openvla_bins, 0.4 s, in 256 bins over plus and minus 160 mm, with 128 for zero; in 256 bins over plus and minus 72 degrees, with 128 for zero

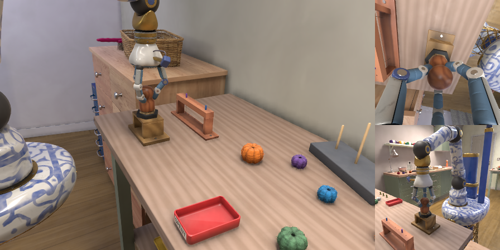R -117 -86 789, -4 90 43, -98 5 -19, 27, tips 0 -19 145, 23 12 146, -17 12 146. Base. Camera 391, 3 -90 -43

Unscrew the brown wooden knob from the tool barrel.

128 128 128 128 129 129 49 128 103 143 160 148 154 99 143 151 128 128 128
